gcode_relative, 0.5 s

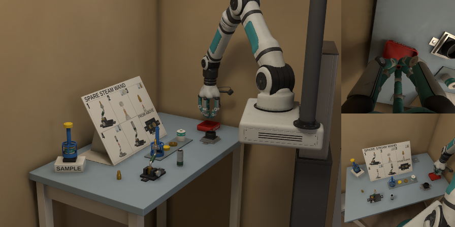R 370 -416 73, 0 0 -100, 79 62 0, 11, tips 0 -15 146, 15 -5 146, 9 11 147, -7 10 147, -12 -4 147. Base. Camera 10 1860 814, 22 -93 -31, -97 -24 1

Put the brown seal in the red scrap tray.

G91 G1 X0.0 Y0.0 Z-2.2 A0.2 B0.1 C-0.1 S0.0
